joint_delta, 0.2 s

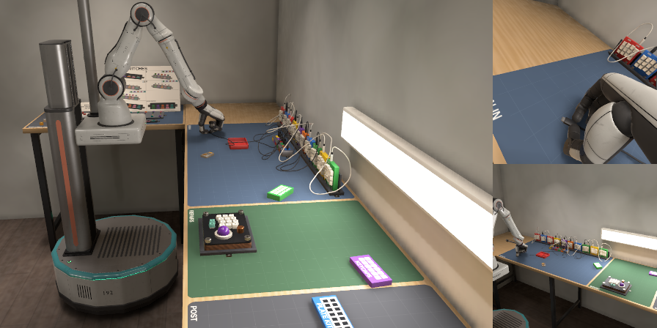R joints -2 21 134 -70 -29 68, 513 136 -4, -10 17 -98, 88 47 -1, 0, tips 25 51 153, 26 79 156, 9 62 97, -14 58 87, -31 57 78. Torso joints 498. Base. Camera 420 -2109 659, 12 93 -35, 99 -13 1

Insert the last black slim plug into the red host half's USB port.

R499500500499501501500t500504499i500497499m500500498r500501498l500500499 B500500500
